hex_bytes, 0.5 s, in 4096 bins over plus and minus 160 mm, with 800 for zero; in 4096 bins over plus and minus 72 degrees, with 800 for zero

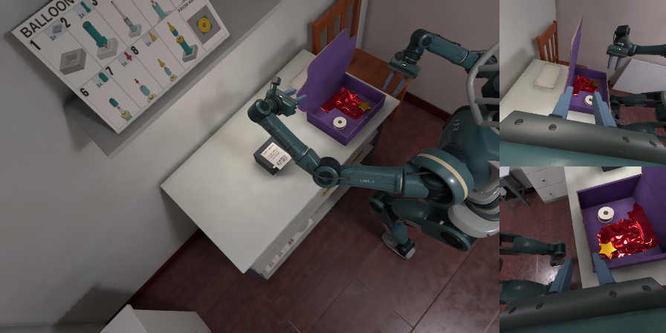R 367 1113 840, -47 74 -47, -71 -1 70, 38. L -7 930 727, 61 50 61, 70 0 -71, 37. Base. Camera 1247, -18 88 43, 98 20 0

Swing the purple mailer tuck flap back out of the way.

82186D8F8800800800A8595A70B90480C8007F9AA6800800800
